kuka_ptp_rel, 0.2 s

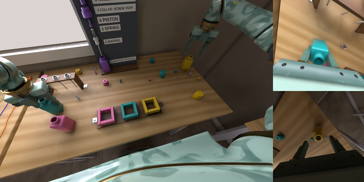R joints 102 58 -84 69 -133 120 0, 555 -469 137, 0 1 -100, -52 -86 -1, 72. L joints 62 62 -50 115 123 -128 -77, 443 323 60, 0 0 -100, 20 -98 0, 45. Torso joints 281. Base. Camera 159 -18 445, 55 -14 -82, -25 -97 0

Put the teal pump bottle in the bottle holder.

R: PTP_REL {A1 -0.01, A2 0.17, A3 0.04, A4 0.18, A5 0.03, A6 -0.02, A7 0.02}
L: PTP_REL {A1 3.71, A2 0.23, A3 -1.53, A4 1.06, A5 3.84, A6 -2.17, A7 3.19}
L: GRIP(35.1)
